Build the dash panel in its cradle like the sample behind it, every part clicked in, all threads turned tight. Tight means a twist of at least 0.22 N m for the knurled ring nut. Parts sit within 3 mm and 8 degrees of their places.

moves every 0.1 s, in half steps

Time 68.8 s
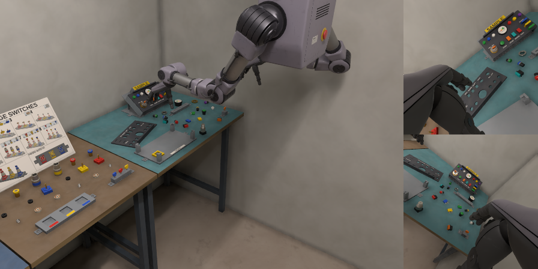C530 R571675700500600500419500559096t515488623i526605624m505606625r484606622l460602603e665632652 L460691662500600500581500442096t515512623i526395624m505394625r484394622l460398603e525638579

hold
L486498492502492505500
L464498477503482512500
L450498466504474520500
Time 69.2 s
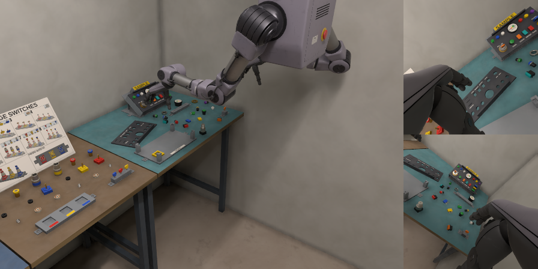C530 R571675700500600500419500559096t515488623i526605624m505606625r484606622l460602603e665632652 L454691659494600501586506449096t515512623i526395624m505394625r484394622l460398603e525639578

L444498459505472522500
L444498455505472522500
L442496449506472525500
L447496447507474527500
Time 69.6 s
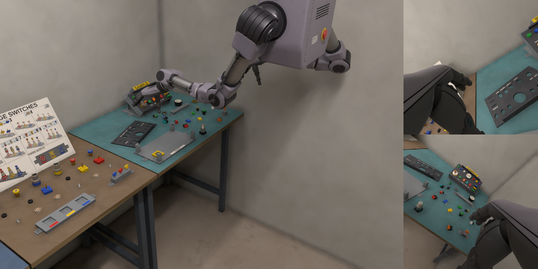C530 R571675700500600500419500559096t515488623i526605624m505606625r484606622l460602603e665632652 L441690649476597503592523469096t515512623i526395624m505394625r484394622l460398603e526641575

L450498442507476527500
L449496437509476528500
L453494435510480531500
L459494431510482531500
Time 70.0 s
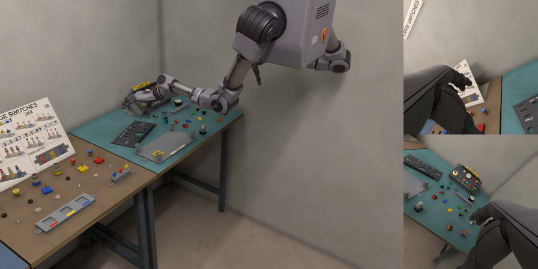C530 R571675700500600500419500559096t515488623i526605624m505606625r484606622l460602603e665632652 L431689637458591504589542484096t515512623i526395624m505394625r484394622l460398603e528644569

L463496426509484533500
L468494426511490534500
L473492424511494534500
L479488420512500536500
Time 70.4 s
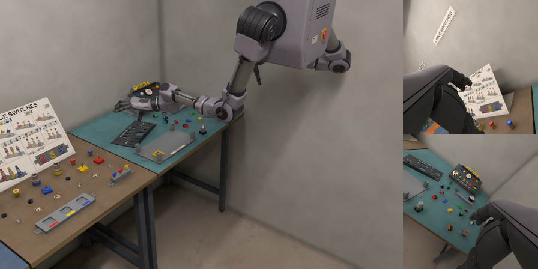C530 R571675700500600500419500559096t515488623i526605624m505606625r484606622l460602603e665632652 L423687619434575507575566496096t515512623i526395624m505394625r484394622l460398603e532649559

L488486424512506536500
L497486430512512532500
L506482434511518529500
L513478442508526526500
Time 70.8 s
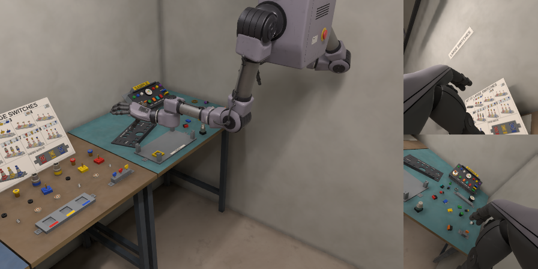C530 R571675700500600500419500559096t515488623i526605624m505606625r484606622l460602603e665632652 L422683606421559519559580496096t515512623i526395624m505394625r484394622l460398603e538652547

L521478450504530520500
L524476456503534512500
L529474460501536507500
L526478468497528501500
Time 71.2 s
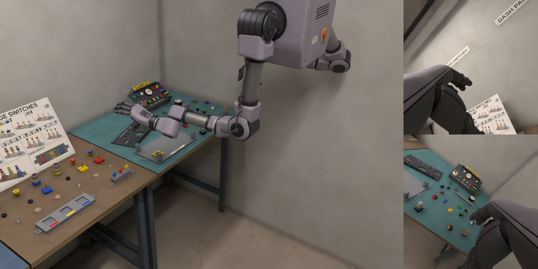C530 R571675700500600500419500559096t515488623i526605624m505606625r484606622l460602603e665632652 L428677596425551542548586482096t515512623i526395624m505394625r484394622l460398603e544653533

L521482479497518497500
L515484481498514495500e491492432
L514486484495514496500e477484417
L516484485495514496500e466478410
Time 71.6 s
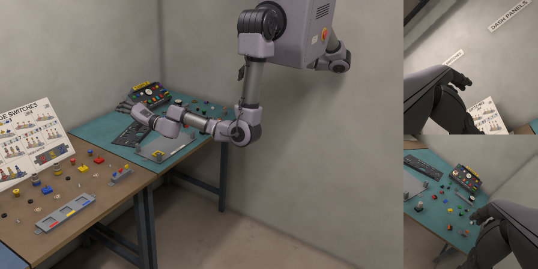C530 R571675700500600500419500559096t515488623i526605624m505606625r484606622l460602603e665632652 L432674592431554548548584474096t515512623i526395624m505394625r484394622l460398603e543651519

L516484485496512494500e462472410
L516484483494510493500
L515482481493508492500
L517482481493508490500
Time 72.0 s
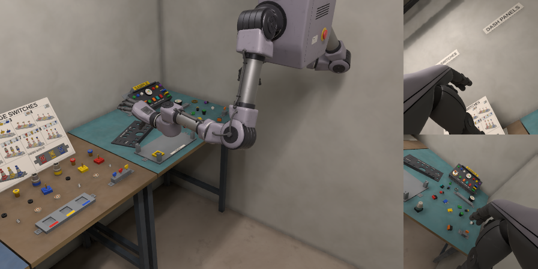C530 R571675700500600500419500559096t515488623i526605624m505606625r484606622l460602603e665632652 L436672589436559550550581468096t515512623i526395624m505394625r484394622l460398603e535645501

L515484481492508490500
L518482475490506489500
L528476453486498483500
L539472434484488477500
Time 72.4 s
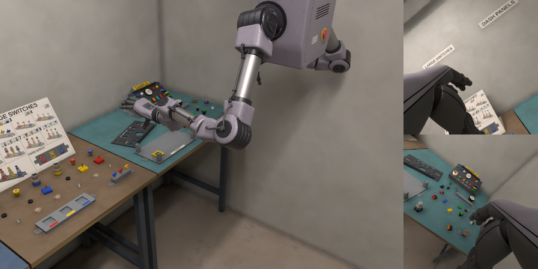C530 R571675700500600500419500559096t515488623i526605624m505606625r484606622l460602603e665632652 L442667581445571544559571461096t515512623i526395624m505394625r484394622l460398603e529634486

L545474426484478482500
L545478426486470487500
L547482425490466493500
L544486428496466500500
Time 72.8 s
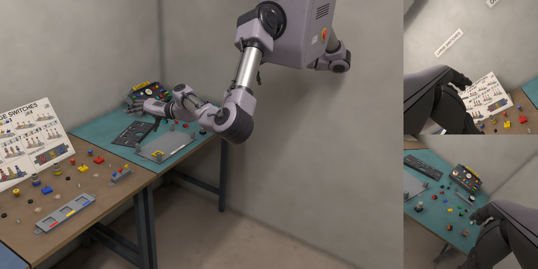C530 R571675700500600500419500559096t515488623i526605624m505606625r484606622l460602603e665632652 L451663566444578527571562467096t515512623i526395624m505394625r484394622l460398603e527619471

L541490440500470504500
L534494454502478505500
L518496475500488504500
L504498491
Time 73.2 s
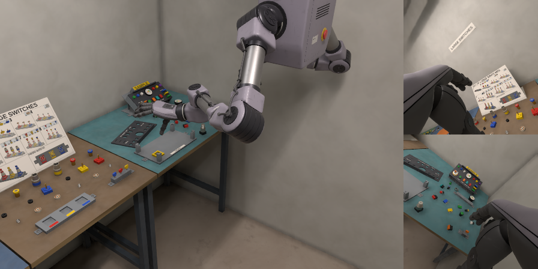C530 R571675700500600500419500559096t515488623i526605624m505606625r484606622l460602603e665632652 L458661556439577518574564479096t515512623i526395624m505394625r484394622l460398603e533615467

hold
hold
R500502500 L500502500
R500510500e500510500 L499510502e504514502
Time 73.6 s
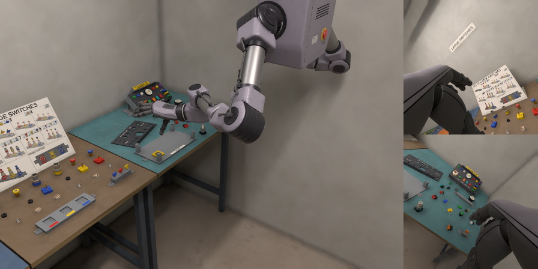C530 R571675700500600500419500559096t515488623i526605624m505606625r484606622l460602603e665632651 L458662556438577518574564479096t515512623i526395624m505394625r484394622l460398603e533616467

R500522500e501522503 L500522500e502526501
R500536500e500536500 L500536500e502538501
R500548500e496546494 L500548500e509550504
R500552500e495550491 L500552500e513554506
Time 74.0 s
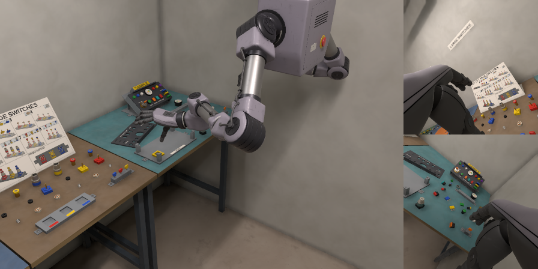C530 R571682700500600500419500559096t515488623i526605624m505606625r484606622l460602603e665639650 L458669556438577518574564479096t515512623i526395624m505394625r484394622l460398603e535624467

R500546500e497544497 L500546500e505546502
R500538500e502540501 L500538500e498540499
R500538500e503538503 L500538500e496538498
R500538500e501540503 L500538500e498540499
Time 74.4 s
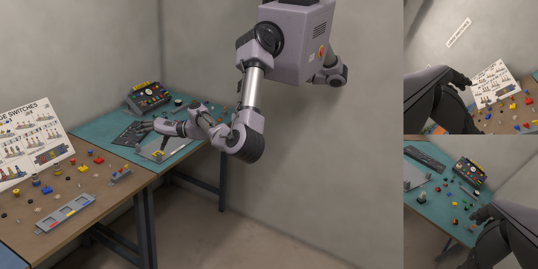C530 R571693700500600500419500559096t515488623i526605624m505606625r484606622l460602603e664648650 L458680556438577518574564479096t515512623i526395624m505394625r484394622l460398603e535633468

R500538500e500540500 L500538500e498540499
R500540500e500540500 L500538500e500540500
R500538500e500540500 L500538500e498540499
R500530500e503534508 L500530500e491532496
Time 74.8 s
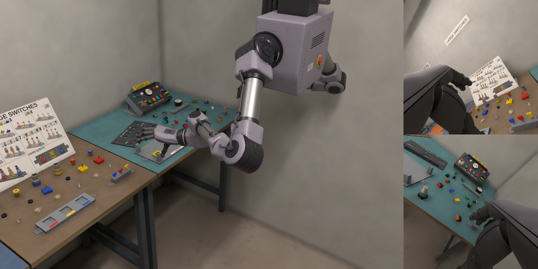C530 R571701700500600500419500559096t515488623i526605624m505606625r484606622l460602603e664657650 L458688556438577518574564479096t515512623i526395624m505394625r484394622l460398603e535642468

R500518500e506522511 L500518500e486520496
R500506500
R500500500
hold
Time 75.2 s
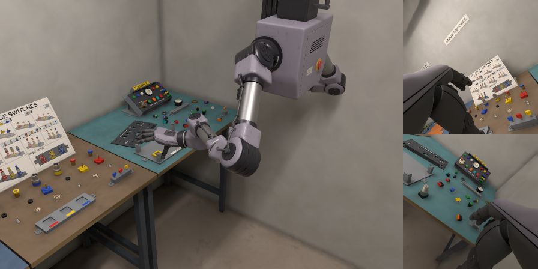C530 R571702700500600500419500559096t515488623i526605624m505606625r484606622l460602603e665660652 L458689556438577518574564479096t515512623i526395624m505394625r484394622l460398603e533644467

hold
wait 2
Rr501490501l500498501
Rr504458494l505476507
Rr505437467l511447495
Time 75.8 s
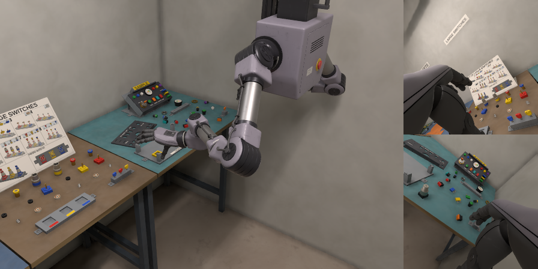C530 R571702700500600500419500559096t515488623i526605624m505606625r487577620l464587609e665660652 L458689556438577518574564479096t515512623i526395624m505394625r484394622l460398603e533644467

Rr503449447l512440467
Rr501478457l507462454
Rr500496479l501490466
Rr500499493l499502485
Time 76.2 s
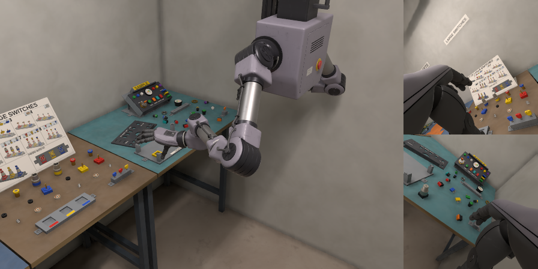C530 R571702700500600500419500559096t515488623i526605624m505606625r489539570l473537564e665660652 L458689556438577518574564479096t515512623i526395624m505394625r484394622l460398603e533644467

Rr500500495l500501494
R495492498500492500500t500503501i500497501m500496500l500500496
R486480496500478500500t500507501i499493501m500493500l500499498
R476478495500466500500t500510501i499490501m500490500
